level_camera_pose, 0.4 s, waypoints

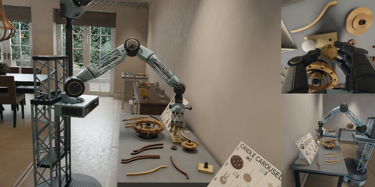R 298 540 1577, 0 100 1, -18 1 -98, 49, tips 0 -34 175, 30 26 177, 0 39 179, -30 27 177. Base. Camera 674, 1 20 98, 100 -5 0
R575635644500600501482501402049t500500500i500500500m500500500r500500500 B500500500

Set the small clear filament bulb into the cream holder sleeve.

R570629647499600502542502409035t500510498i500501500m500486498r500498499
